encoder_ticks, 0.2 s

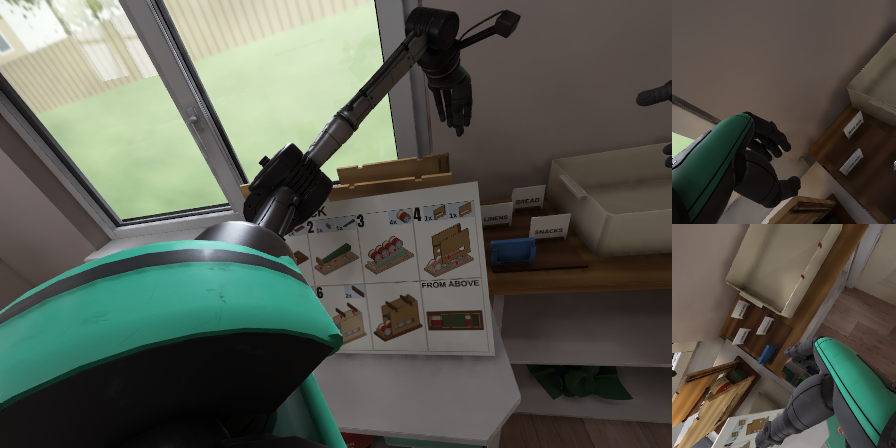R joints 119 -12 -85 30 116 -75 85, 620 215 340, -39 79 -47, 65 -12 -75, 96, tips 15 -12 123, 21 106 124, 4 106 125, -13 107 122, -28 104 102. L joints 93 63 -48 70 54 -83 34, 647 530 294, 3 -4 -100, -82 -57 0, 34, tips 15 -23 124, 21 -72 125, 4 -71 125, -13 -72 122, -28 -74 109. Torso joints 130. Base. Head 63 27. Camera 168 81 521, 26 80 -54, 86 -45 -25
3401,1909,1083,2385,3364,1193,3009,96,15,-12,123,21,106,124,4,106,125,-13,107,122,-28,104,102,3106,2762,1499,2845,2664,1107,2431,34,15,-23,124,21,-72,125,4,-71,125,-13,-72,122,-28,-74,109,130,0,0,2048,2769,2350

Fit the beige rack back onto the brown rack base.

3401,1911,1083,2388,3364,1193,3011,96,15,-12,123,21,106,124,4,106,125,-13,107,122,-28,104,102,3031,2867,1546,2902,2773,1189,2376,48,15,-15,124,21,-78,125,4,-78,125,-13,-79,122,-28,-81,109,130,0,0,2048,2769,2350
